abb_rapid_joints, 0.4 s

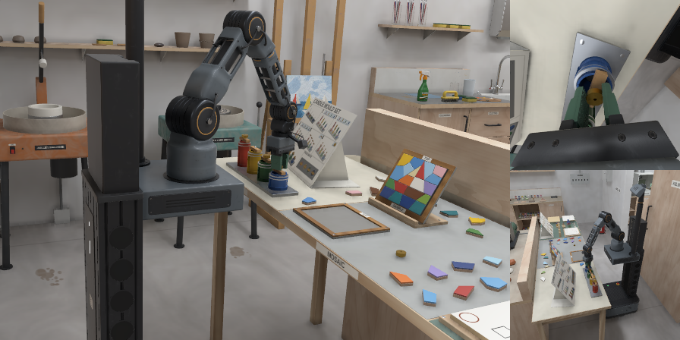R joints -25 32 114 1 34 87, 434 172 943, -1 0 -100, -89 -46 0, 23. Torso joints 583. Base. Camera -442 -1441 1426, 42 87 -27, 90 -42 5
MoveAbsJ [-24.6,32.2,114.4,0.5,33.6,86.5], vmax, fine, tool0;
g_MoveTo 23.2;
Set_torso [582.8];
Set_base [0.0,0.0,0.0];

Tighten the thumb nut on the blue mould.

MoveAbsJ [-24.6,32.3,114.1,0.6,34.3,136.8], vmax, fine, tool0;
g_MoveTo 0.1;
Set_base [-0.1,0.0,0.0];
